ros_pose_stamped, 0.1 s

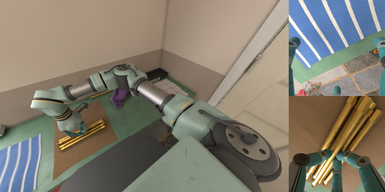R 462 95 775, 0 0 -100, -100 0 0, 6, tips 0 -19 147, 7 4 147, -5 4 147. L 347 446 790, 0 0 -100, 0 -100 0, 142, tips 0 82 147, 71 -41 147, -71 -41 147. Base. Head -35 45. Camera 91 -44 1262, 58 -41 -71, -57 -82 0
right_pose: {position: {x: 0.4621, y: 0.0953, z: 0.7745}, orientation: {x: 0.707, y: -0.707, z: -0.001, w: 0.001}}
right_gripper: {position: 0.0061}
right_thumb: {thumb_x: 0.0000, thumb_y: -0.0188, thumb_z: 0.1468}
right_index: {index_x: 0.0066, index_y: 0.0039, index_z: 0.1466}
right_middle: {middle_x: -0.0052, middle_y: 0.0039, middle_z: 0.1468}
left_pose: {position: {x: 0.3465, y: 0.4462, z: 0.7903}, orientation: {x: 1.000, y: 0.000, z: -0.001, w: 0.001}}
left_gripper: {position: 0.1421}
left_thumb: {thumb_x: 0.0000, thumb_y: 0.0820, thumb_z: 0.1466}
left_index: {index_x: 0.0711, index_y: -0.0410, index_z: 0.1465}
left_middle: {middle_x: -0.0711, middle_y: -0.0410, middle_z: 0.1465}
base: {forward: 0.0000, left: 0.0000, turn_left: 0.000}
head: {pan: -0.611, tilt: 0.784}

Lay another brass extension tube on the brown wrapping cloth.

right_gripper: {position: 0.0109}
right_thumb: {thumb_x: 0.0000, thumb_y: -0.0173, thumb_z: 0.1463}
right_index: {index_x: 0.0132, index_y: 0.0075, index_z: 0.1461}
right_middle: {middle_x: -0.0128, middle_y: 0.0075, middle_z: 0.1463}
left_pose: {position: {x: 0.3466, y: 0.4461, z: 0.7904}, orientation: {x: 1.000, y: 0.000, z: -0.001, w: 0.000}}
